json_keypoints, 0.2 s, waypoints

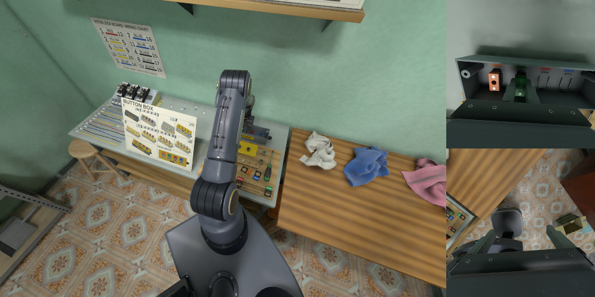R 375 -241 1176, 0 0 -100, 0 -100 0, 110. L 436 564 814, 0 0 -100, 64 -77 0, 19. Base. Head 60 55. Camera 7 61 1559, 29 49 -82, 86 -50 0
{"right": {"points": [374.7, -241.1, 1296.1, 374.8, -176.0, 1176.2, 374.5, -306.0, 1176.1]}, "left": {"points": [435.2, 564.3, 933.8, 447.9, 548.9, 813.9, 423.1, 579.0, 813.8]}, "base": [0.0, 0.0, 0.000], "head": [1.043, 0.964]}

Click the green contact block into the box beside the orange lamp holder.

{"right": {"points": [374.1, -241.9, 1296.0, 374.2, -176.9, 1176.1, 374.0, -306.9, 1176.0]}, "left": {"points": [434.6, 562.7, 914.4, 441.0, 554.4, 794.5, 428.3, 569.8, 794.4]}, "base": [-0.1, 0.0, 0.000]}
